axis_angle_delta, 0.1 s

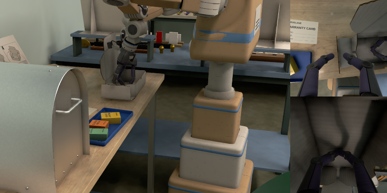R 435 -12 18, -3 29 -96, -99 -17 -1, 0, tips 0 -6 144, 0 4 145. L 402 159 105, 39 -5 -92, 11 -99 9, 22, tips 0 20 146, 0 -19 146. Base. Camera -248 1589 580, 32 -89 -33, -94 -35 2

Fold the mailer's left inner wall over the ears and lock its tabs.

right position: -0.6 -0.3 -1.3; rotation: -0.60 0.80 -0.03 1.1; thumb: 0.0 2.5 -1.5; index: 0.0 -3.6 -2.6
left position: 0.1 -0.1 -2.0; rotation: 0.04 0.50 0.87 0.1; gripper: 2.3; index: 0.0 0.0 0.0
base: 0.0 0.0 0.0
